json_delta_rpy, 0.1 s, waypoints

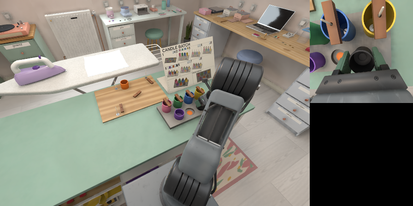R 399 -372 62, 46 2 -89, 4 -100 -1, 55. Base. Head -26 48. Camera 11 132 687, 60 -29 -74, -44 -90 0

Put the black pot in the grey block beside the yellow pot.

{"arm": {"position": {"x": 1.3, "y": -0.8, "z": -11.6}, "grip": 0.49}, "base": {"forward": 0.3, "left": 0.0, "turn_left": -0.1}, "head": {"pan": -0.4, "tilt": -0.2}}
